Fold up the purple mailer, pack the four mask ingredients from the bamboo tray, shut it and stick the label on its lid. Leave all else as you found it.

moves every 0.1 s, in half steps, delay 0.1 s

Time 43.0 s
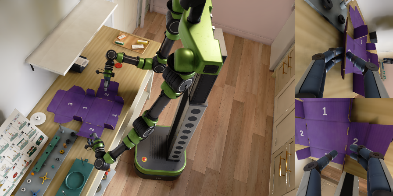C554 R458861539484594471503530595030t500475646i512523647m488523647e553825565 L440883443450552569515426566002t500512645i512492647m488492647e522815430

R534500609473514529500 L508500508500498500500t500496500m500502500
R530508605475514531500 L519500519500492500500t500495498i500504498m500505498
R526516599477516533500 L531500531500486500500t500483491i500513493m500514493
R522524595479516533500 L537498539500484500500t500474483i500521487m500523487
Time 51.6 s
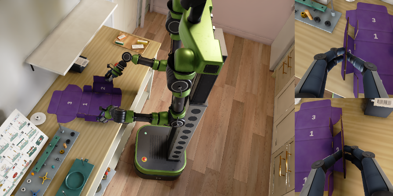C554 R455867559436577499504504600000t500493644i512506646m488506645e576824562 L451867470436576506504495600000t500508644i512495645m488494646e573824454

hold
hold
hold
hold
R504500504492500500500t500514493i500488494m500488494 L504500494510500500500t500486493i500512494m500513493
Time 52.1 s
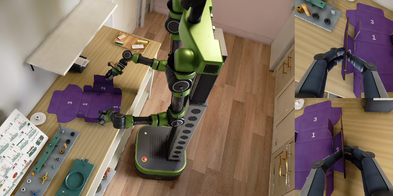C554 R455868561435576494504512599000t500493644i512507646m488506645e575824561 L451868468436576512504488599000t500508644i512495645m488495646e571824455

R506502510484500501500t500499500i500499500m500499500 L505504486520500499500t500501500i500501500m500501500
R507506516474500501500t500499500i500501500m500501500 L505508478528500499500t500501500i500499500m500499500
R505510520468500501500t500498500i500503500m500503500 L503510476532500499500t500502500i500497500m500497500
R503512524464500501500t500497500i500504500m500504500 L501510476534500499500t500502500i500496500m500496500
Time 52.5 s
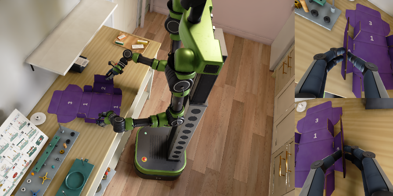C554 R456869562435575487504521598001t500490644i512508646m488508646e575824560 L451869467437575520504477597001t500511645i512494646m488493647e571824456

R503506526466502501500t500492500i500509500m500509500 L499504476532500499500t500508500i500489500m500490500
R503472532476502503500t500486500i500513500m500513500 L499470470524500501500t500514501i500485501m500485500
R505434536488502506500t500489501m500511501 L499432466512502498500t500510501m500488500
R507422526501502518500t500493501i500507501 L497416476501506486500
